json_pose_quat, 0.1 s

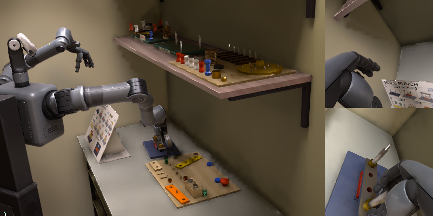R 627 -325 912, 2 0 -100, 92 40 2, 30, tips 17 23 124, 26 70 125, 6 70 125, -13 41 66. L 556 87 1315, 0 0 -100, -100 0 0, 96, tips 17 13 122, 29 -106 123, 6 -107 125, -18 -107 121. Base. Camera -1045 -1360 1779, 81 49 -33, 49 -87 -7
{"right": {"position": [0.627, -0.325, 0.912], "rotation": [0.008, 0.547, 0.837, 0.008], "gripper": 0.030, "thumb": [0.017, 0.023, 0.124], "index": [0.026, 0.070, 0.125], "middle": [0.006, 0.070, 0.125], "ring": [-0.013, 0.041, 0.066]}, "left": {"position": [0.556, 0.087, 1.315], "rotation": [0.001, 0.707, -0.707, 0.000], "gripper": 0.096, "thumb": [0.017, 0.013, 0.122], "index": [0.029, -0.106, 0.123], "middle": [0.006, -0.107, 0.125], "ring": [-0.018, -0.107, 0.121]}, "base": [0.000, 0.000, 0.000]}

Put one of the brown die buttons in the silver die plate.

{"right": {"position": [0.628, -0.325, 0.919], "gripper": 0.027, "thumb": [0.017, 0.025, 0.124], "index": [0.026, 0.068, 0.125], "middle": [0.006, 0.068, 0.125]}, "left": {"position": [0.556, 0.088, 1.315]}}
